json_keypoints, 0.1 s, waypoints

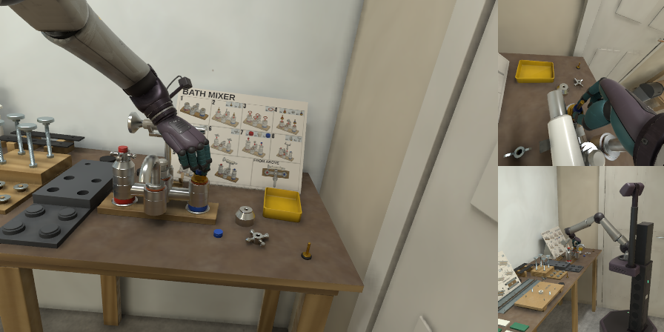R 640 -8 127, 28 -14 -95, -34 -94 4, 6, tips 15 31 124, 15 61 125, 7 44 71, -10 40 63, -21 40 57. Base. Camera 35 -284 407, 90 23 -36, 29 -95 12
{"arm": {"points": [606.6, 9.0, 240.8, 644.2, 4.3, 126.2, 635.3, -20.3, 127.2], "thumb": [15.2, 31.5, 123.9], "index": [15.5, 61.1, 124.9], "middle": [6.5, 44.1, 71.0], "ring": [-9.7, 40.3, 63.1], "little": [-21.0, 39.9, 57.0]}, "base": [0.0, 0.0, 0.000]}

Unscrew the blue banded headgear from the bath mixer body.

{"arm": {"points": [603.5, -2.5, 241.0, 640.5, 0.9, 126.5, 639.5, -19.1, 127.3], "thumb": [16.2, 35.5, 122.9], "index": [16.5, 56.1, 123.9], "middle": [6.5, 44.2, 67.2], "ring": [-9.7, 40.4, 59.1], "little": [-20.9, 40.4, 54.2]}, "base": [-0.1, -0.7, 0.000]}
